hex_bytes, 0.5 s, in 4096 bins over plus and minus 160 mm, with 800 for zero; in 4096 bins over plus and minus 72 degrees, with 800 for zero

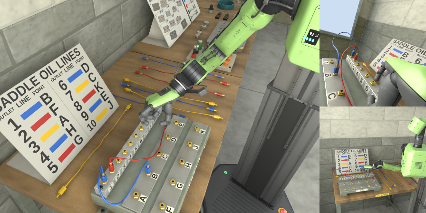R -6 587 577, -20 92 -34, -91 -30 -28, 23, tips 16 21 107, 16 73 108, 7 44 74, -10 40 66. Base. Camera 706, 2 65 76, 100 -3 0

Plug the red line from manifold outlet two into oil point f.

76369A793817614519C2E800800800800800800800800800800800800800800800
